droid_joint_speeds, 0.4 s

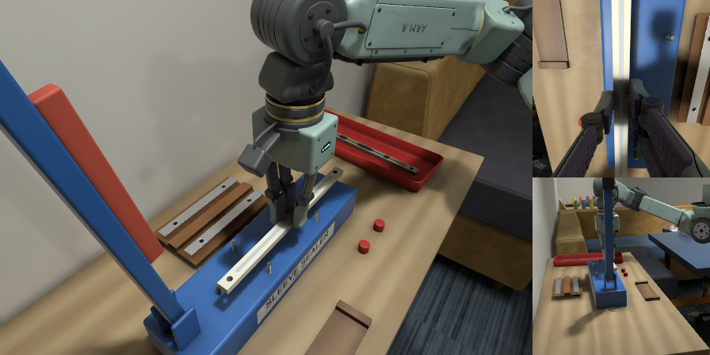R joints 36 107 -73 108 -67 100 -23, 629 167 123, -1 0 -100, 98 18 -1, 15. Torso joints 540. Base. Camera 394 417 461, 58 -51 -63, -67 -74 -2

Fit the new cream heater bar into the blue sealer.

[-0.06, -0.05, -0.11, -0.10, -0.10, -0.05, -0.08, 0.93, 0.000, 0.000, 0.000, 0.000]
